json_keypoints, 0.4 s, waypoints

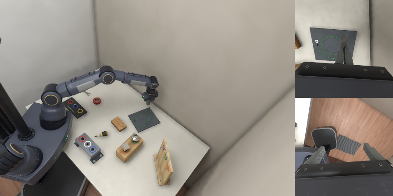R 303 -414 1195, 0 0 -100, 0 -100 0, 110. L 614 485 924, 0 0 -100, 75 66 0, 2. Base. Camera 642 -442 2021, -3 67 -75, 97 20 14
{"right": {"points": [303.6, -413.7, 1315.0, 303.4, -348.8, 1195.0, 303.4, -478.8, 1195.0]}, "left": {"points": [614.4, 485.4, 1043.5, 622.4, 492.7, 923.5, 605.7, 477.9, 923.6]}, "base": [0.0, 0.0, 0.000]}

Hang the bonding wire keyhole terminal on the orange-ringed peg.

{"right": {"points": [303.6, -414.4, 1314.8, 303.5, -349.3, 1194.8, 303.4, -479.3, 1194.8]}, "left": {"points": [634.1, 368.7, 1120.3, 632.6, 392.2, 1002.2, 615.0, 382.5, 1002.2]}, "base": [0.0, 0.1, 0.000]}
